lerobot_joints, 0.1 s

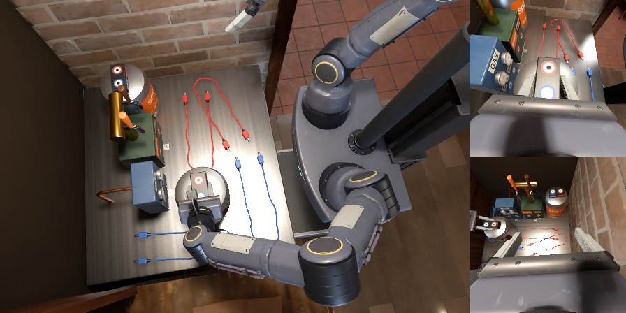R joints 44 -33 27 107 15 58 149, 370 -277 506, 67 6 -74, 9 -100 0, 110. L joints 15 39 13 95 26 51 69, 502 96 217, 2 -74 -67, -100 -2 0, 48. Torso joints 581. Base. Camera 420 304 1142, -3 -30 -95, -99 13 -1
{"right_j1.pos": 43.6, "right_j2.pos": -32.6, "right_j3.pos": 26.6, "right_j4.pos": 107.4, "right_j5.pos": 15.3, "right_j6.pos": 57.8, "right_j7.pos": 149.2, "right_grip.pos": 100, "left_j1.pos": 14.7, "left_j2.pos": 38.8, "left_j3.pos": 12.7, "left_j4.pos": 94.5, "left_j5.pos": 25.8, "left_j6.pos": 51.4, "left_j7.pos": 69.3, "left_grip.pos": 44, "t1.pos": 580.7, "forward.pos": 0.0, "left.pos": 0.0, "turn_left.pos": 0.0}

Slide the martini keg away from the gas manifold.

{"right_j1.pos": 43.4, "right_j2.pos": -33.0, "right_j3.pos": 26.3, "right_j4.pos": 107.5, "right_j5.pos": 15.4, "right_j6.pos": 58.0, "right_j7.pos": 149.1, "right_grip.pos": 100, "left_j1.pos": 16.5, "left_j2.pos": 35.8, "left_j3.pos": 12.8, "left_j4.pos": 97.9, "left_j5.pos": 26.3, "left_j6.pos": 51.7, "left_j7.pos": 67.6, "left_grip.pos": 35, "t1.pos": 580.9, "forward.pos": 0.3, "left.pos": -0.2, "turn_left.pos": 0.0}
